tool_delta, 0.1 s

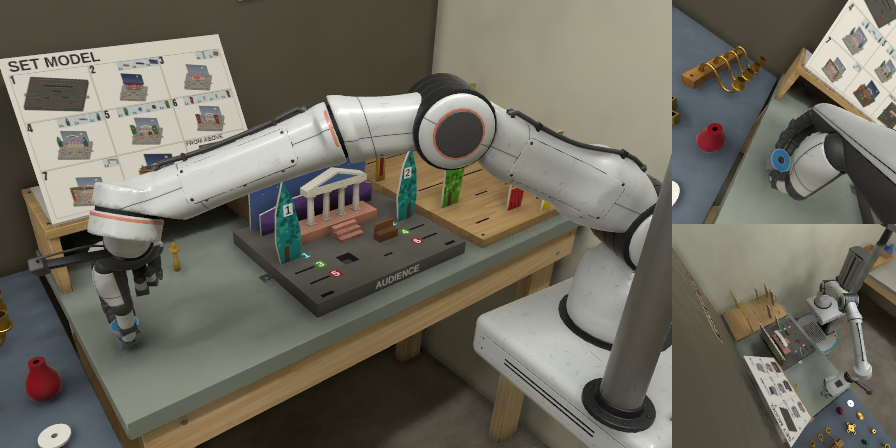R -339 587 738, 0 100 0, -49 0 87, 38, tips 22 36 176, 34 95 178, 9 95 178, -14 57 89, -30 56 80. Base. Camera 1436, 0 48 88, 100 -1 0

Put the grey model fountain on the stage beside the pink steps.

R476493477500500500485t501514497i499491498m500492497r500500496l501501497 B500500500
